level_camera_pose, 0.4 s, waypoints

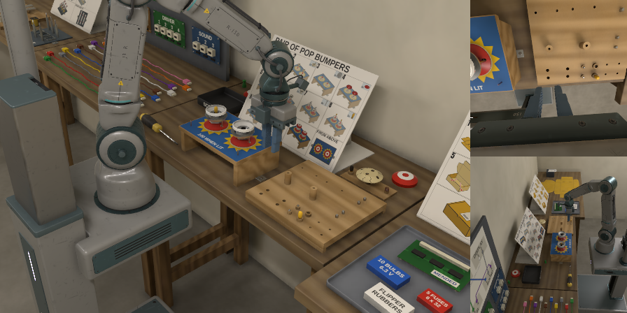R 97 682 1146, -1 100 -1, 66 0 -76, 20. Base. Camera 821, 1 53 85, 100 -1 0
R524670536499600499566500424020 B500500500

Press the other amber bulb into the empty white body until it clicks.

R537673516499600499565500424020
